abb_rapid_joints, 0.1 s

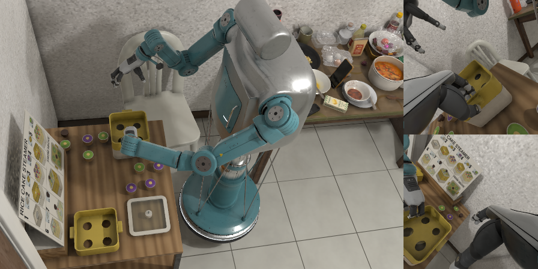R joints 31 11 -10 124 10 -112 16, 467 -210 298, 0 0 -100, 100 0 0, 96, tips 15 -12 123, 21 106 124, 4 106 125. L joints 53 4 -51 51 79 -68 -70, 497 -26 126, 0 -12 -99, 9 99 -12, 16, tips 16 -31 124, 24 -62 126, 6 -62 125. Torso joints 424. Base. Camera 664 953 1624, -25 -52 -81, -95 28 12
T_ROB_R: MoveAbsJ [30.7,11.2,-10.2,123.5,10.0,-112.0,15.8], vmax, fine, tool0;
T_ROB_R: g_MoveTo 96.0;
T_ROB_R: Set_thumb [15.0,-12.0,123.1];
T_ROB_R: Set_index [21.2,105.6,124.3];
T_ROB_R: Set_middle [4.0,106.3,125.3];
T_ROB_L: MoveAbsJ [53.1,4.1,-51.0,51.2,79.4,-67.9,-70.5], vmax, fine, tool0;
T_ROB_L: g_MoveTo 16.2;
T_ROB_L: Set_thumb [15.7,-31.0,124.2];
T_ROB_L: Set_index [24.3,-62.1,125.6];
T_ROB_L: Set_middle [5.5,-62.2,125.5];
Set_torso [423.9];
Set_base [0.0,0.0,0.0];

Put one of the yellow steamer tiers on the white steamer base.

T_ROB_L: MoveAbsJ [52.9,4.2,-51.0,51.6,79.2,-67.5,-69.9], vmax, fine, tool0;
T_ROB_L: g_MoveTo 11.0;
T_ROB_L: Set_thumb [15.7,-31.9,123.7];
T_ROB_L: Set_index [24.3,-61.7,125.1];
T_ROB_L: Set_middle [6.6,-61.7,125.0];
